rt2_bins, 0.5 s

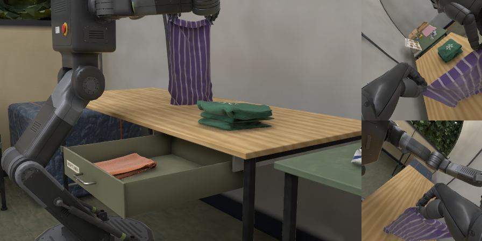R 361 -65 1184, -1 21 -98, -4 98 21, 0, tips 14 40 124, 22 50 125, 7 51 126, -12 47 121, -27 49 109. L 565 -55 1184, 4 -10 -99, -5 99 -10, 0, tips 14 -41 125, 21 -51 126, 5 -49 126, -13 -47 122, -28 -49 109. Base. Camera -574 -1598 1062, 53 83 -18, 84 -54 0

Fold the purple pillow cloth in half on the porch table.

0 128 128 128 128 128 128 255 128 128 128 128 128 128 128 128 128 128 128 128 128 128 128 128 128 128 128 128 128 254 128 128 128 128 128 128 128 128 128 128 128 128 128 128 128 128 128 128
